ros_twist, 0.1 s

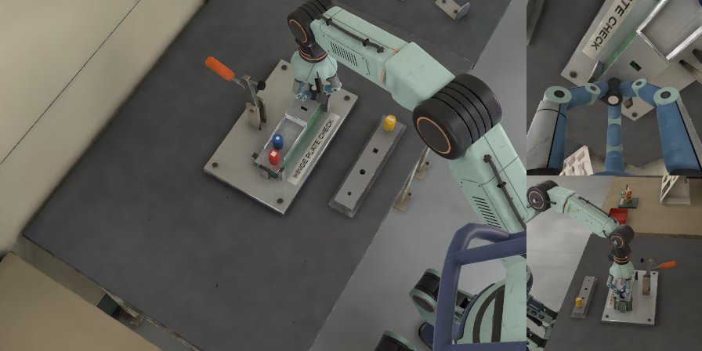R 565 -162 98, -1 -4 -100, 97 25 -2, 16, tips 0 -17 144, 13 8 144, -13 8 145. Base. Camera 157 486 1314, 28 -31 -91, -80 -59 -4

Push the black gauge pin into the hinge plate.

twist: {linear: {x: 0.000, y: 0.000, z: 0.000}, angular: {x: 0.00, y: 0.00, z: 0.00}}
gripper: {position: 0.015}
thumb: {thumb_x: 0.000, thumb_y: -0.051, thumb_z: 0.020}
index: {index_x: 0.060, index_y: 0.036, index_z: 0.030}
middle: {middle_x: -0.046, middle_y: 0.025, middle_z: 0.020}
cmd_vel: {linear: {x: 0.000, y: 0.000}, angular: {z: 0.00}}
